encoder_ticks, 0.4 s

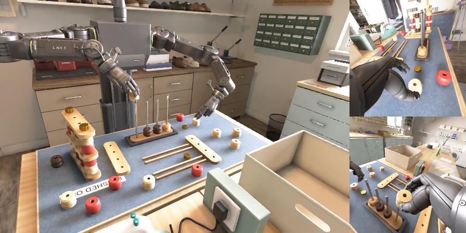R joints 87 62 -90 135 59 -50 82, 434 -85 246, -7 48 -87, 98 19 2, 30, tips 11 16 104, 19 59 106, 4 59 105, -9 36 47, -18 35 43. L joints 51 66 -71 90 123 -59 -41, 437 261 79, -40 -30 -87, -59 80 0, 57, tips 13 -4 104, 19 -75 105, 5 -74 105, -8 -34 55, -18 -33 50. Torso joints 827. Base. Camera 1161 -347 526, -75 48 -45, 51 86 5
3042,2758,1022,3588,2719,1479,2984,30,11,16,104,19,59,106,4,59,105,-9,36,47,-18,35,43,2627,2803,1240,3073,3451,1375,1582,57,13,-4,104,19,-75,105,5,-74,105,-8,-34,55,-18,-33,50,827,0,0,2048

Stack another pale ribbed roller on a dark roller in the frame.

3040,2740,1025,3594,2699,1459,3022,16,14,47,93,18,43,100,5,43,99,-9,36,46,-18,35,43,2627,2803,1240,3074,3450,1376,1583,58,13,-4,104,20,-74,105,5,-74,105,-8,-34,55,-18,-33,50,827,0,0,2048
